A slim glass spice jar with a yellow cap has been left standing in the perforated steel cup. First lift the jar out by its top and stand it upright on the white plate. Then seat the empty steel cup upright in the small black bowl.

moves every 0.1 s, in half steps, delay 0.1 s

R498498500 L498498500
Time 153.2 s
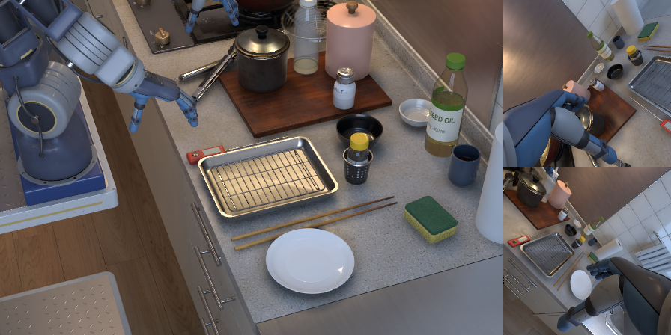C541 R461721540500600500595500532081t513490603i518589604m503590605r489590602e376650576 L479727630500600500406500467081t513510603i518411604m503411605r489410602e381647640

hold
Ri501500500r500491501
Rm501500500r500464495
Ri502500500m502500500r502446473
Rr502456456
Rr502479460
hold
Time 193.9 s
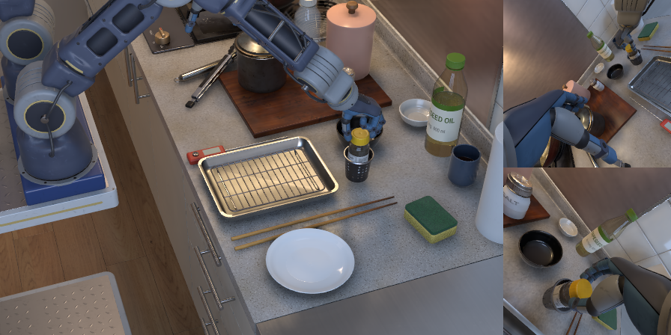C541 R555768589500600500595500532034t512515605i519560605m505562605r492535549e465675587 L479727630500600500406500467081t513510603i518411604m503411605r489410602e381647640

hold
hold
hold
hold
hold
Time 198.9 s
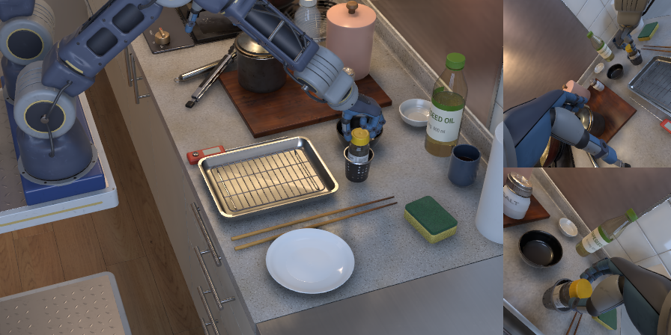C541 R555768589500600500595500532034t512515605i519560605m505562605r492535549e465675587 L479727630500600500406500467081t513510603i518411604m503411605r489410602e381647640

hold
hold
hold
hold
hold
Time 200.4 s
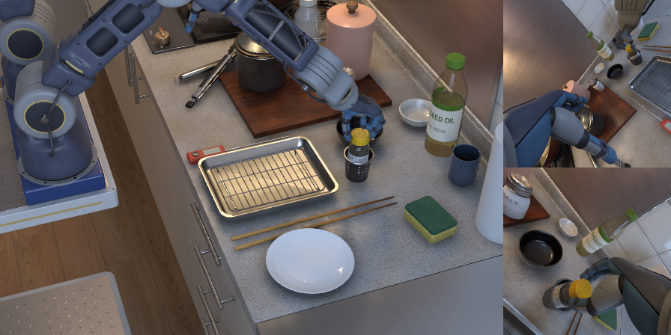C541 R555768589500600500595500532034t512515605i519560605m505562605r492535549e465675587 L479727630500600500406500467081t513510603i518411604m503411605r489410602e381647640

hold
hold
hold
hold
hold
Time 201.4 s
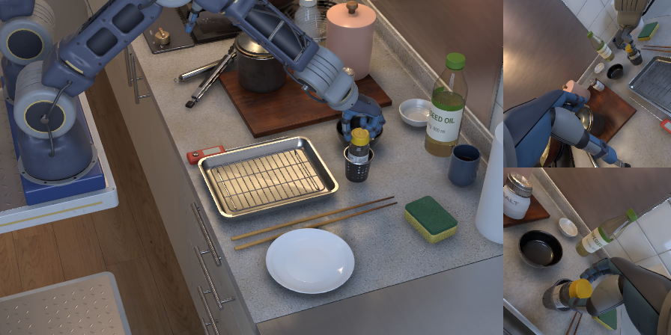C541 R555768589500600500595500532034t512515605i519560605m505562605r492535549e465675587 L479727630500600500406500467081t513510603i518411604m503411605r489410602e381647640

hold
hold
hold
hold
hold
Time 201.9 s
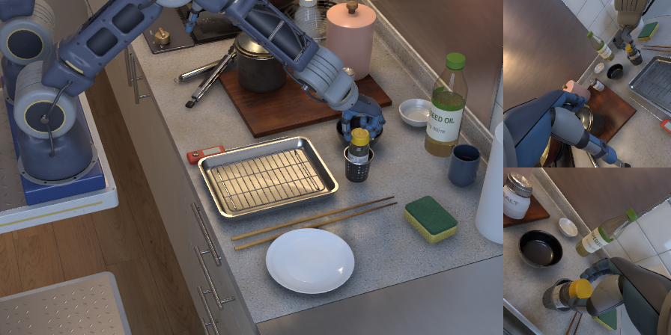C541 R555768589500600500595500532034t512515605i519560605m505562605r492535549e465675587 L479727630500600500406500467081t513510603i518411604m503411605r489410602e381647640

hold
hold
hold
hold
hold
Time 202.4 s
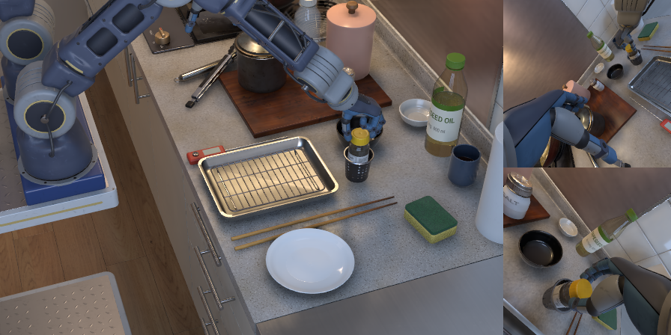C541 R555768589500600500595500532034t512515605i519560605m505562605r492535549e465675587 L479727630500600500406500467081t513510603i518411604m503411605r489410602e381647640

hold
hold
hold
hold
hold
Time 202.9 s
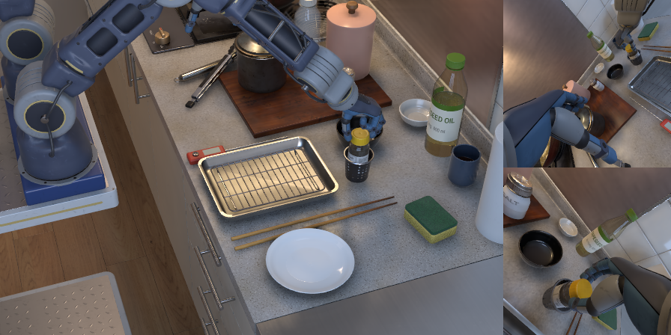C541 R555768589500600500595500532034t512515605i519560605m505562605r492535549e465675587 L479727630500600500406500467081t513510603i518411604m503411605r489410602e381647640

hold
hold
hold
hold
hold
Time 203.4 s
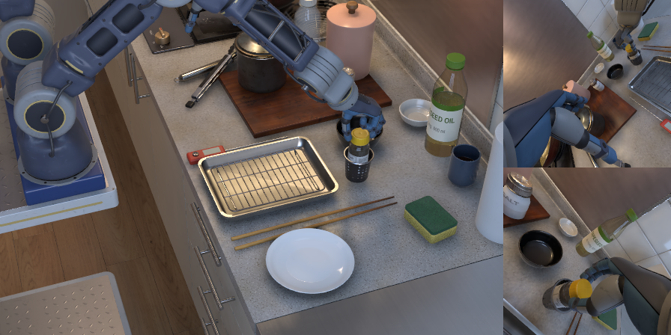C541 R555768589500600500595500532034t512515605i519560605m505562605r492535549e465675587 L479727630500600500406500467081t513510603i518411604m503411605r489410602e381647640

hold
hold
hold
hold
hold
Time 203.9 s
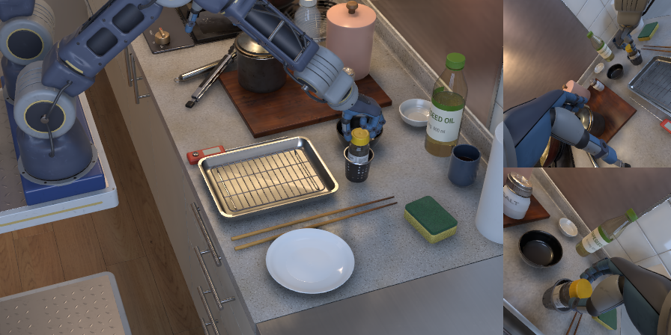C541 R555768589500600500595500532034t512515605i519560605m505562605r492535549e465675587 L479727630500600500406500467081t513510603i518411604m503411605r489410602e381647640

hold
hold
hold
hold
hold
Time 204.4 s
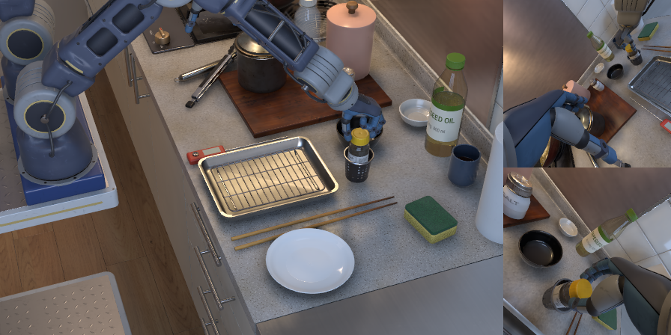C541 R555768589500600500595500532034t512515605i519560605m505562605r492535549e465675587 L479727630500600500406500467081t513510603i518411604m503411605r489410602e381647640

hold
hold
hold
hold
hold
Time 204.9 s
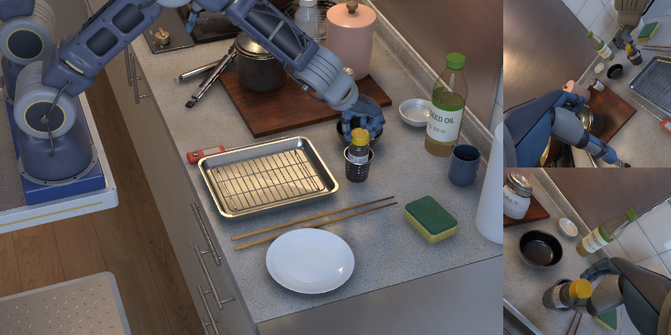C541 R555768589500600500595500532034t512515605i519560605m505562605r492535549e465675587 L479727630500600500406500467081t513510603i518411604m503411605r489410602e381647640

hold
hold
hold
hold
hold
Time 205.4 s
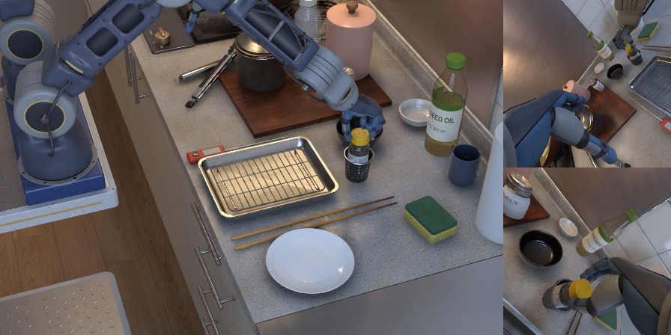C541 R555768589500600500595500532034t512515605i519560605m505562605r492535549e465675587 L479727630500600500406500467081t513510603i518411604m503411605r489410602e381647640

hold
hold
hold
hold
hold
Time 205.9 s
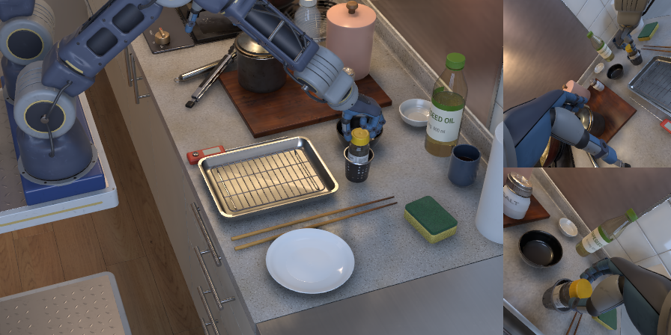C541 R555768589500600500595500532034t512515605i519560605m505562605r492535549e465675587 L479727630500600500406500467081t513510603i518411604m503411605r489410602e381647640

hold
hold
hold
hold
hold
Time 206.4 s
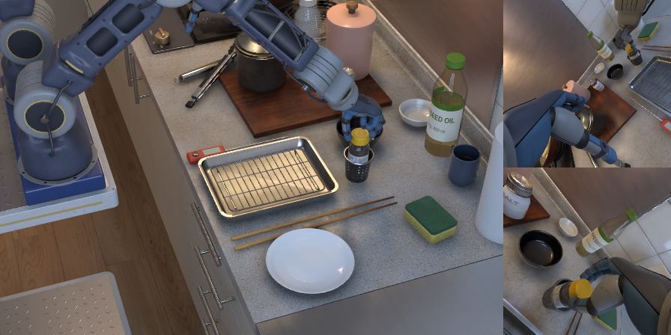C541 R555768589500600500595500532034t512515605i519560605m505562605r492535549e465675587 L479727630500600500406500467081t513510603i518411604m503411605r489410602e381647640

hold
hold
hold
hold
hold
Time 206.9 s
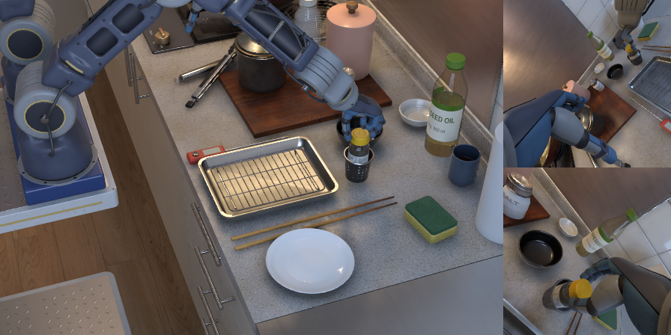C541 R555768589500600500595500532034t512515605i519560605m505562605r492535549e465675587 L479727630500600500406500467081t513510603i518411604m503411605r489410602e381647640

hold
hold
hold
hold
hold
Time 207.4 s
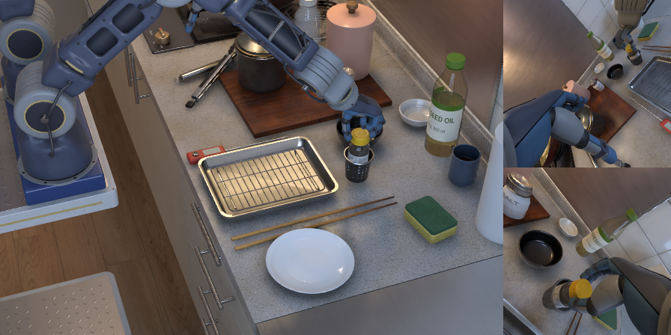C541 R555768589500600500595500532034t512515605i519560605m505562605r492535549e465675587 L479727630500600500406500467081t513510603i518411604m503411605r489410602e381647640

hold
hold
hold
hold
hold
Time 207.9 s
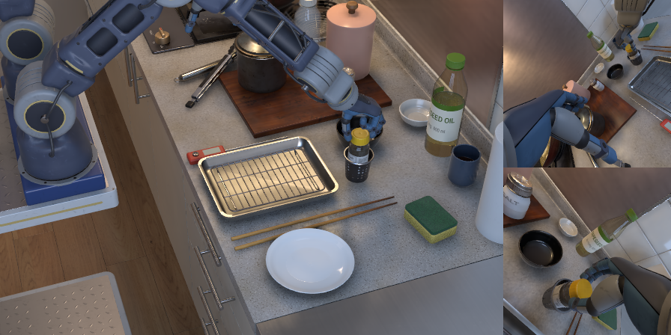C541 R555768589500600500595500532034t512515605i519560605m505562605r492535549e465675587 L479727630500600500406500467081t513510603i518411604m503411605r489410602e381647640

hold
hold
hold
hold
hold
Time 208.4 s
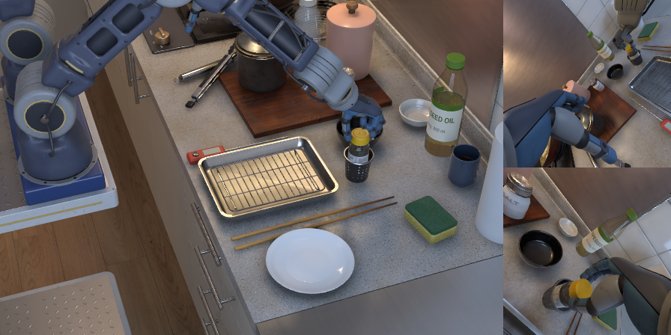C541 R555768589500600500595500532034t512515605i519560605m505562605r492535549e465675587 L479727630500600500406500467081t513510603i518411604m503411605r489410602e381647640

hold
hold
hold
hold
hold
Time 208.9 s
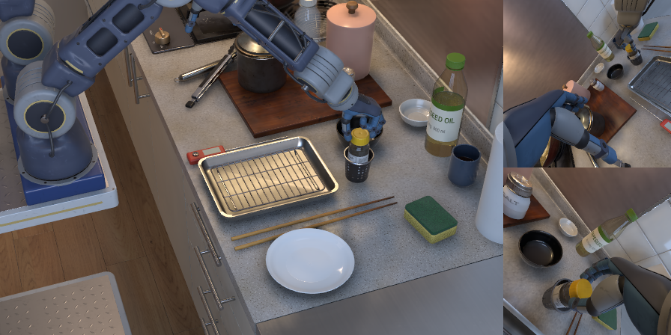C541 R555768589500600500595500532034t512515605i519560605m505562605r492535549e465675587 L479727630500600500406500467081t513510603i518411604m503411605r489410602e381647640

hold
hold
hold
hold
hold
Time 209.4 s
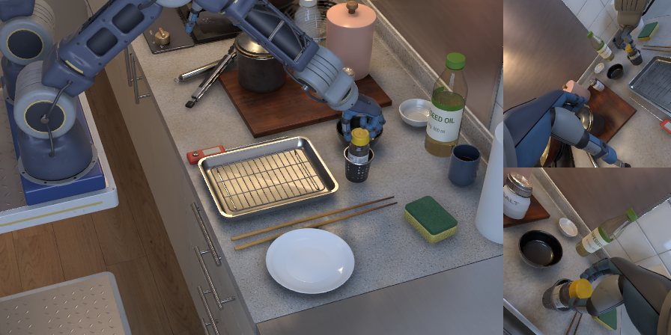C541 R555768589500600500595500532034t512515605i519560605m505562605r492535549e465675587 L479727630500600500406500467081t513510603i518411604m503411605r489410602e381647640

hold
hold
hold
hold
hold
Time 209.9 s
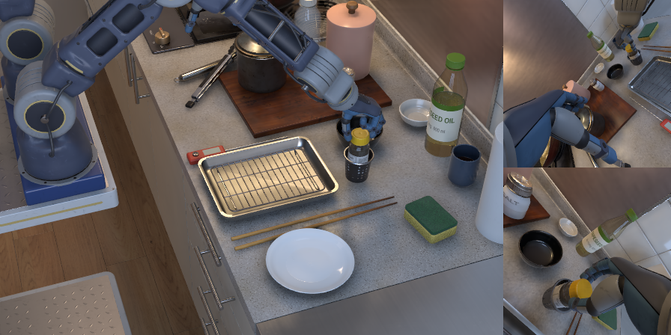C541 R555768589500600500595500532034t512515605i519560605m505562605r492535549e465675587 L479727630500600500406500467081t513510603i518411604m503411605r489410602e381647640

hold
hold
hold
hold
hold
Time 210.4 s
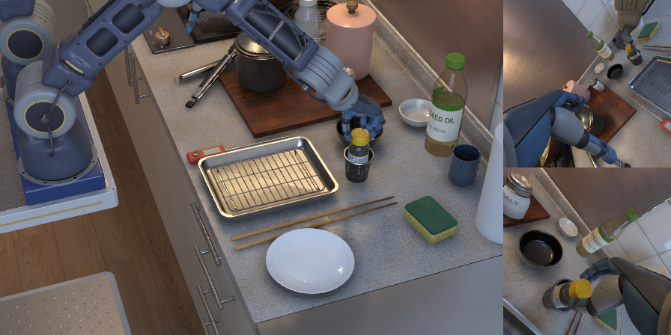C541 R555768589500600500595500532034t512515605i519560605m505562605r492535549e465675587 L479727630500600500406500467081t513510603i518411604m503411605r489410602e381647640

hold
hold
hold
hold
hold
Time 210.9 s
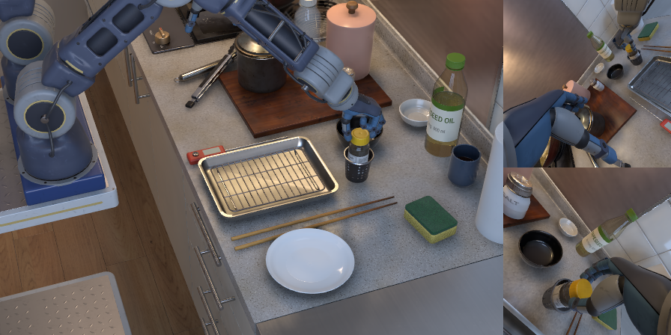C541 R555768589500600500595500532034t512515605i519560605m505562605r492535549e465675587 L479727630500600500406500467081t513510603i518411604m503411605r489410602e381647640

hold
hold
hold
hold
hold
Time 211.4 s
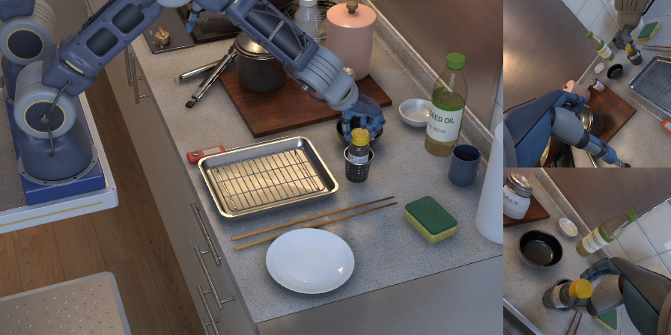C541 R555768589500600500595500532034t512515605i519560605m505562605r492535549e465675587 L479727630500600500406500467081t513510603i518411604m503411605r489410602e381647640

hold
hold
hold
hold
hold
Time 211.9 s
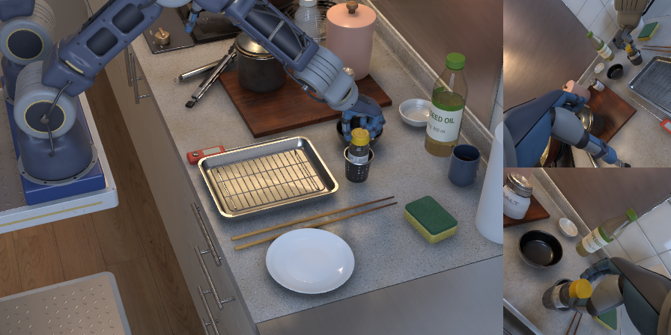C541 R555768589500600500595500532034t512515605i519560605m505562605r492535549e465675587 L479727630500600500406500467081t513510603i518411604m503411605r489410602e381647640

hold
hold
hold
hold
hold
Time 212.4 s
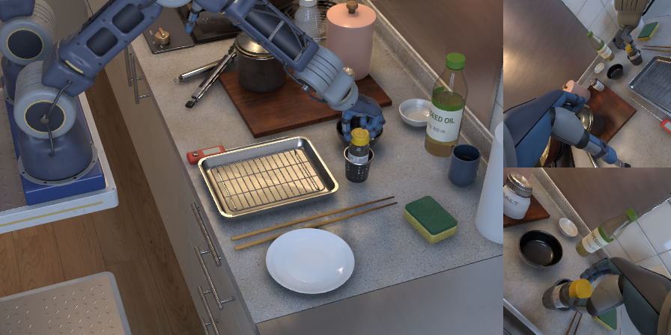C541 R555768589500600500595500532034t512515605i519560605m505562605r492535549e465675587 L479727630500600500406500467081t513510603i518411604m503411605r489410602e381647640

hold
hold
hold
hold
hold
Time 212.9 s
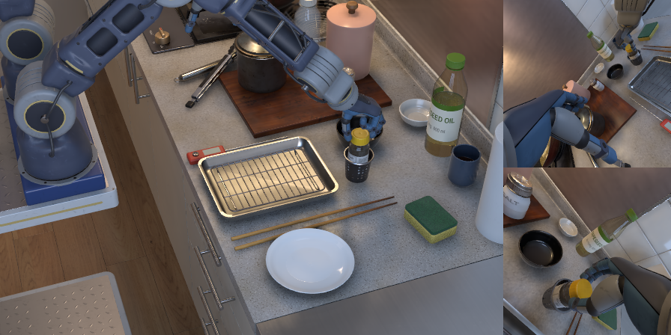C541 R555768589500600500595500532034t512515605i519560605m505562605r492535549e465675587 L479727630500600500406500467081t513510603i518411604m503411605r489410602e381647640

hold
hold
hold
hold
hold
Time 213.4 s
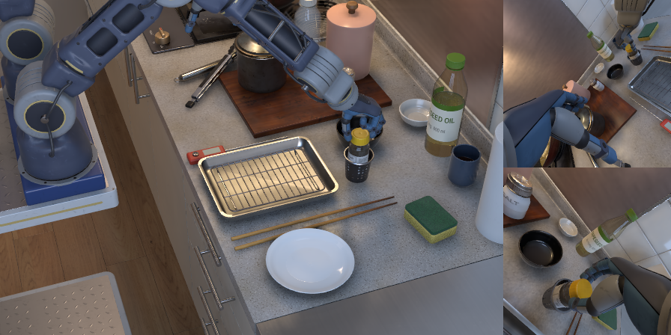C541 R555768589500600500595500532034t512515605i519560605m505562605r492535549e465675587 L479727630500600500406500467081t513510603i518411604m503411605r489410602e381647640

hold
hold
R498480500t501512498i500495500m500494499
R498460500t501518495i500492498m499491497
R498442500t501520495i500491498m499489497r500501499
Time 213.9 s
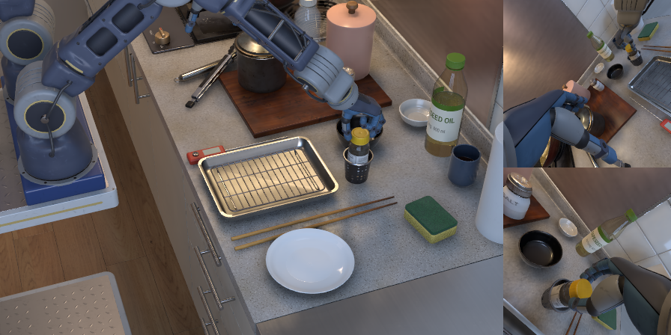C541 R555766589500600500595500532033t513516605i519560605m505562605r492535549e465674587 L479727630500600500406500467081t513510603i518411604m503411605r489410602e381647640

R496432496t501521495i499490498m500488497
R488430481r500501498
R481434461m500488496
R470458434
R461484413
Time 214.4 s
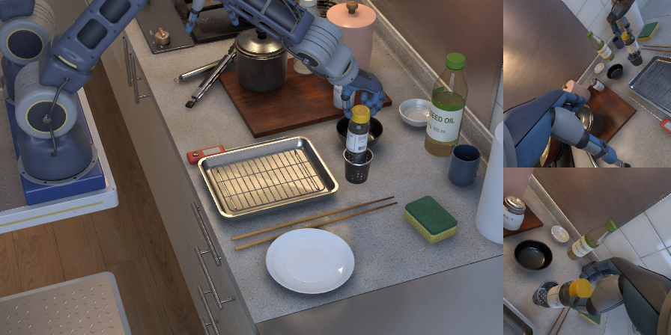C541 R553750585500600500595500532031t513517604i520559606m505562606r492536547e457668587 L479727630500600500406500467081t513510603i518411604m503411605r489410602e381647640

R458498405
R456504405e487490459
R456508405
R456506405
R456506403
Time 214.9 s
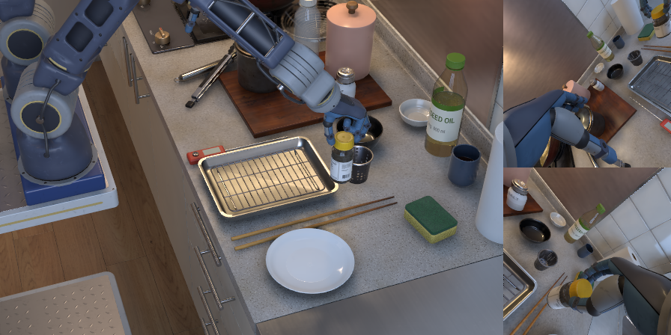C541 R542749560500600500595500533031t513516604i520559606m504562606r492536547e453664575 L479727630500600500406500467081t513510603i518411604m503411605r489410602e381647640

R456510405
R458516407
R458522409
R463534423
R471542440
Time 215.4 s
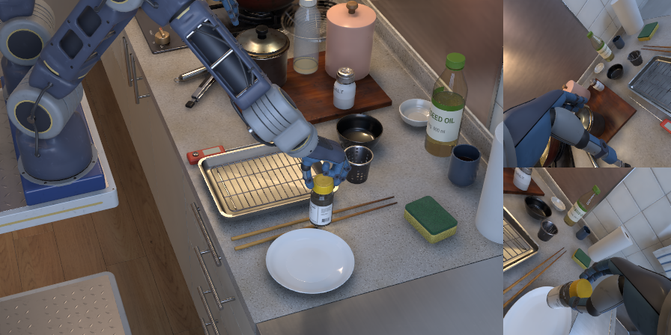C541 R531754533500600500595500532031t513516604i520559606m504561605r492536547e451664562 L479727630500600500406500467081t513510603i518411604m503411605r489410602e381647640

R483542467
R493532489
R498518498
hold
hold
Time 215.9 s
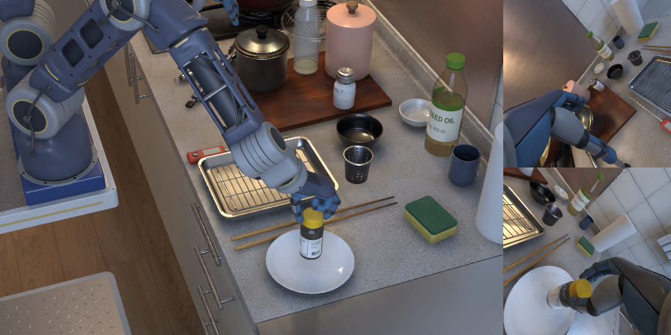C541 R527764525500600500595500532031t513516604i520559606m504561605r492536547e454668555 L479727630500600500406500467081t513510603i518411604m503411605r489410602e381647640

hold
hold
hold
R498496502
hold
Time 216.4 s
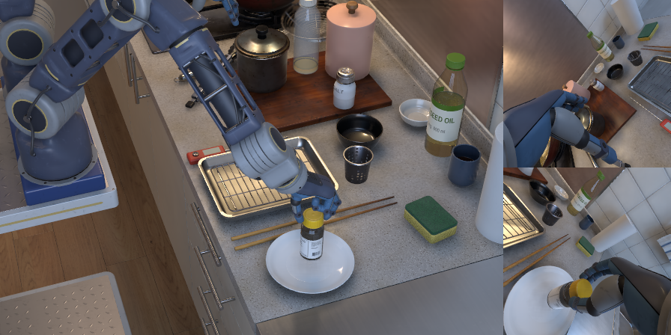C541 R527764525500600500595500532031t513516604i520559606m504561605r492536547e454668555 L479727630500600500406500467081t513510603i518411604m503411605r489410602e381647640

hold
hold
R498510500
R498522500
R496528500
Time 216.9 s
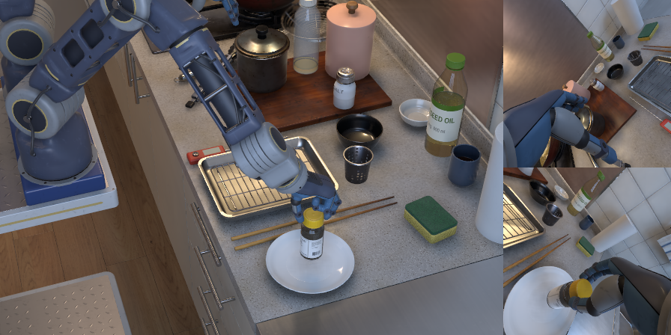C541 R527765525500600500595500532031t513516604i520559606m504561605r492536547e454669555 L479727630500600500406500467081t513510603i518411604m503411605r489410602e381647640

R496526498
R496520498
R498514500t500516496i499493498m500491497
R498506500t500505499i500498499m500497499
R498500500t500499500i500501500m500501500
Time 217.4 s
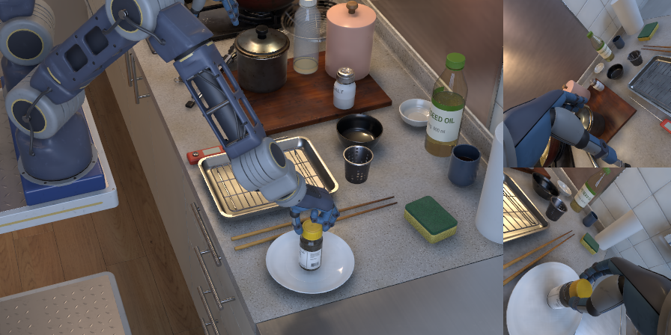C541 R527772525500600500595500532031t513516604i520559606m504561605r492536547e457672553 L479727630500600500406500467081t513510603i518411604m503411605r489410602e381647640

Rt500497500i500503500m500503500
Rt500496500i500505500m500505500
Rt500490500i500513500m500511500r500499504
Rt500492500i500510500m501508500
Rt500496500m501504500r500500505
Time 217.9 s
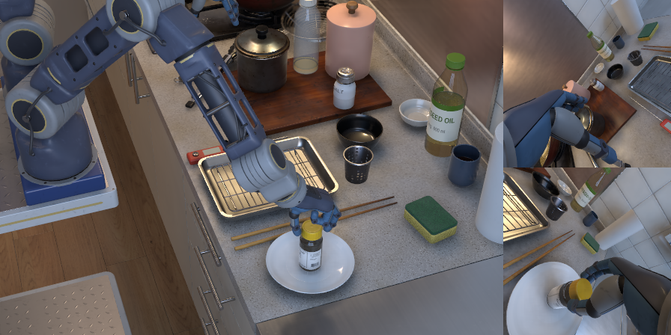C541 R527772525500600500595500532043t513511604i520565605m504567606r492536547e457672553 L479727630500600500406500467081t513510603i518411604m503411605r489410602e381647640

Rr500499505
hold
Rr500499503
hold
hold
